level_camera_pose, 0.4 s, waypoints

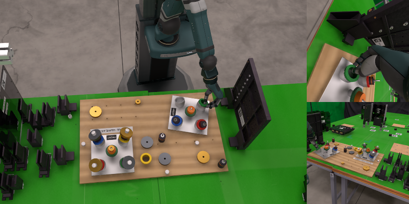R 341 1387 753, -34 90 -28, 87 19 -45, 2, tips 16 37 125, 21 55 125, 4 52 125. Base. Camera 1448, 5 88 48, 100 -6 0
R585847438466590472587519455002t500500500i500500500m500500500 B500500500

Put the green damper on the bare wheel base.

R585847438465590472587520455004t500498500i500502500m500502500
